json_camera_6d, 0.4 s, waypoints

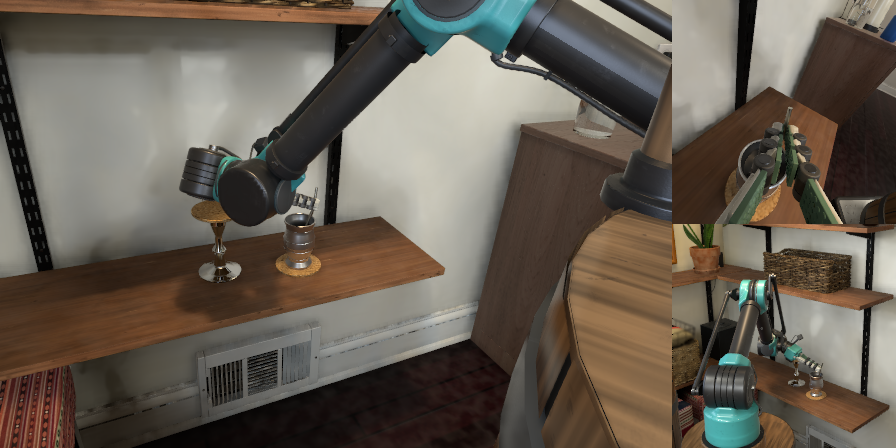R -55 -43 968, 60 14 79, 75 26 -61, 4. Camera 549, 7 -89 -45
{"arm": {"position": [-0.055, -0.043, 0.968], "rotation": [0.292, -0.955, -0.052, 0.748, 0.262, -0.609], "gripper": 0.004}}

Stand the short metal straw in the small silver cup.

{"arm": {"position": [-0.055, -0.043, 0.968], "rotation": [0.294, -0.955, -0.050, 0.748, 0.262, -0.609], "gripper": 0.032}}
